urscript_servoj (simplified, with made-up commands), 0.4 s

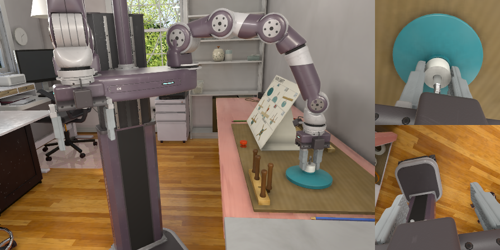R joints 9 16 23 124 0 18 -9, 343 -231 283, 0 0 -100, 0 -100 0, 94. L joints 35 76 10 68 0 26 -64, 443 454 61, 0 0 -100, -50 -87 0, 36. Torso joints 826. Base. Camera 910 -303 472, -82 48 -30, 51 86 -4
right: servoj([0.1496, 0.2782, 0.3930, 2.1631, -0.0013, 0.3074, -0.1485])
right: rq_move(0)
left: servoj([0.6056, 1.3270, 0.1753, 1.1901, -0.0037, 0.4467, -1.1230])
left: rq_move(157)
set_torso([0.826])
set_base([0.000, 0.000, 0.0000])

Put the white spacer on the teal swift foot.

left: servoj([0.6057, 1.3266, 0.1753, 1.1901, -0.0037, 0.4480, -1.1232])
left: rq_move(108)
